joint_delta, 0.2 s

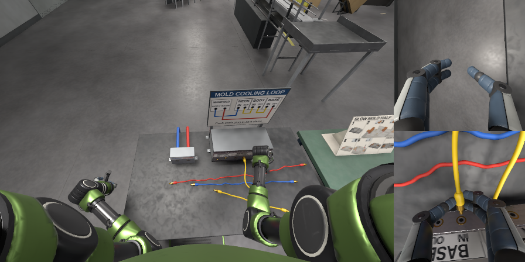R joints 22 -2 88 -35 -70 -103, 441 -418 65, 9 5 -99, -1 100 5, 11, tips 0 -13 144, 12 14 147, -12 14 147. L joints 52 -14 109 19 -93 17, 359 500 141, 47 47 -75, -11 -81 -58, 30, tips 0 24 145, 12 -23 147, -12 -23 147. Torso joints 822. Base. Camera 103 -3 977, 57 -3 -82, -6 -100 0

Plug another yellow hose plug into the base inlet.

R497504492500501506489t500528484i500473486m500474487 L502500500501500498501t500500500i500500500m500500500 B500500500
